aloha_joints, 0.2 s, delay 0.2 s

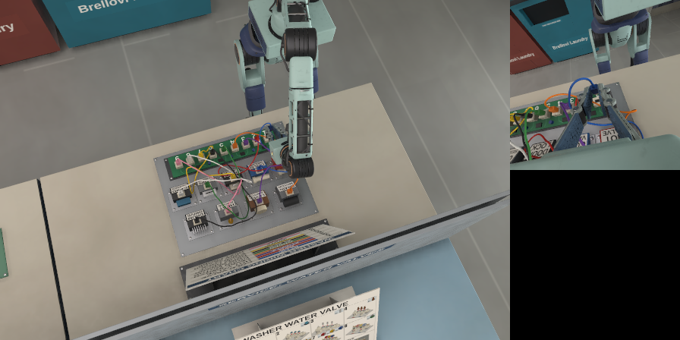R joints 21 57 4 73 -16 100 -12, 391 -194 113, -77 2 -63, 1 100 1, 15. Torso joints 389. Base. Camera 1027 -538 1550, -34 15 -93, 34 94 3
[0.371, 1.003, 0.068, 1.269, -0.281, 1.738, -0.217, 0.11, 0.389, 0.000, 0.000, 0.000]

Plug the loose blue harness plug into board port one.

[0.369, 1.044, 0.065, 1.264, -0.284, 1.701, -0.210, 0.00, 0.390, 0.000, 0.000, 0.000]
